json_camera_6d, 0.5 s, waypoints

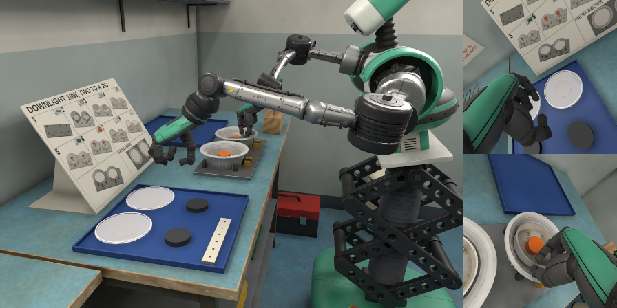R 50 -67 1239, 0 93 36, -52 -31 80, 2, tips 17 36 124, 16 60 126, 6 45 63, -10 43 56, -22 42 51. L -136 30 822, 1 93 36, 100 2 -6, 14, tips 17 -26 106, 18 -68 108, 6 -44 74, -10 -40 66, -21 -39 59. Base. Camera 1229, 0 -93 -36
{"right": {"position": [0.050, -0.067, 1.239], "rotation": [-0.856, 0.186, -0.483, -0.517, -0.311, 0.797], "gripper": 0.002, "thumb": [0.017, 0.036, 0.124], "index": [0.016, 0.060, 0.126], "middle": [0.006, 0.045, 0.063], "ring": [-0.010, 0.043, 0.056], "little": [-0.022, 0.042, 0.051]}, "left": {"position": [-0.136, 0.030, 0.822], "rotation": [0.067, -0.363, 0.930, 0.998, 0.018, -0.064], "gripper": 0.014, "thumb": [0.017, -0.026, 0.106], "index": [0.018, -0.068, 0.108], "middle": [0.006, -0.044, 0.074], "ring": [-0.010, -0.040, 0.066], "little": [-0.021, -0.039, 0.059]}, "base": [0.000, 0.000, 0.000]}

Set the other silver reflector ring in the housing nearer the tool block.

{"right": {"position": [0.050, -0.070, 1.236], "rotation": [-0.858, 0.188, -0.478, -0.514, -0.310, 0.800], "gripper": 0.000, "thumb": [0.016, 0.042, 0.124], "index": [0.016, 0.061, 0.126], "middle": [0.006, 0.045, 0.063], "ring": [-0.010, 0.043, 0.056], "little": [-0.022, 0.042, 0.051]}, "left": {"position": [-0.136, 0.030, 0.820], "rotation": [0.068, -0.365, 0.929, 0.998, 0.020, -0.066], "gripper": 0.015, "thumb": [0.017, -0.026, 0.106], "index": [0.017, -0.068, 0.108], "middle": [0.006, -0.043, 0.074], "ring": [-0.010, -0.040, 0.065], "little": [-0.021, -0.039, 0.059]}, "base": [0.000, 0.000, 0.000]}
